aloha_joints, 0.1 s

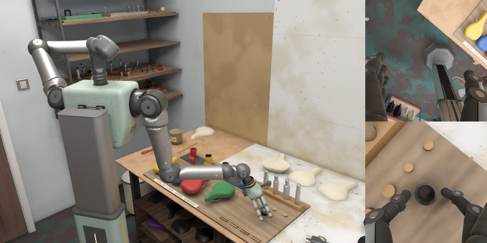R joints -1 3 65 88 12 -62 92, 232 -725 55, 7 -47 -88, -98 -20 3, 51, tips 0 -35 145, 23 102 129, 0 33 147, -23 103 129. L joints 149 43 -128 116 -79 38 -118, 451 262 537, 0 0 -100, 0 -100 0, 126, tips 0 76 145, 23 -74 147, 0 -74 147, -23 -74 147. Torso joints 870. Base. Camera -1139 -769 1059, 88 29 -36, 29 -95 -5
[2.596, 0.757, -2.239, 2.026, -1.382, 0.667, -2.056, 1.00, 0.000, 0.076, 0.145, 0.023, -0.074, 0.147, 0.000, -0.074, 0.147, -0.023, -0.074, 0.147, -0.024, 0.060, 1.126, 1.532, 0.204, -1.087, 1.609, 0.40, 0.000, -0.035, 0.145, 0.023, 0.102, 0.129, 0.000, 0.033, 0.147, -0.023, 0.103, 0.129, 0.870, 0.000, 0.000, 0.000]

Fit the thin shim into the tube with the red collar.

[2.596, 0.758, -2.239, 2.027, -1.382, 0.667, -2.056, 1.00, 0.000, 0.076, 0.145, 0.023, -0.074, 0.147, 0.000, -0.074, 0.147, -0.023, -0.074, 0.147, -0.020, 0.059, 1.130, 1.510, 0.199, -1.064, 1.609, 0.39, 0.000, -0.034, 0.145, 0.023, 0.103, 0.129, 0.000, 0.033, 0.147, -0.023, 0.103, 0.130, 0.870, 0.000, 0.000, 0.000]
